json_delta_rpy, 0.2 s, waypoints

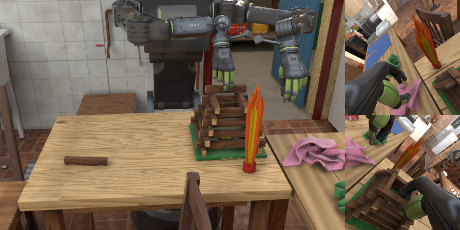R 407 163 205, 0 -1 -100, 100 1 -1, 13, tips 15 33 124, 23 62 125, 6 61 125, -10 43 55, -22 42 50. L 535 338 222, -1 0 -100, -100 -2 1, 30, tips 15 -24 124, 24 -69 125, 6 -70 125, -10 -40 66, -22 -40 59. Base. Camera 1632 -93 733, -89 4 -46, 5 100 -1

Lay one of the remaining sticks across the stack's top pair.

{"right": {"position": {"x": -0.4, "y": -0.1, "z": -6.2}, "rotation": {"roll": 0.0, "pitch": -0.1, "yaw": 0.0}, "grip": 0.01, "thumb": {"thumb_x": 0.7, "thumb_y": 14.9, "thumb_z": -4.9}, "index": {"index_x": -1.0, "index_y": -6.9, "index_z": -2.1}, "middle": {"middle_x": -0.4, "middle_y": -7.5, "middle_z": -3.1}, "ring": {"ring_x": -0.1, "ring_y": 0.3, "ring_z": -0.2}, "little": {"little_x": 0.4, "little_y": 0.0, "little_z": 0.0}}, "left": {"grip": 0.31, "thumb": {"thumb_x": 0.1, "thumb_y": -0.7, "thumb_z": -0.1}, "index": {"index_x": 0.0, "index_y": -0.1, "index_z": 0.0}, "middle": {"middle_x": 0.0, "middle_y": -0.1, "middle_z": 0.0}, "ring": {"ring_x": -0.2, "ring_y": -0.2, "ring_z": -0.6}, "little": {"little_x": 0.7, "little_y": -0.1, "little_z": -0.5}}, "base": {"forward": 0.1, "left": 0.0, "turn_left": 0.0}}
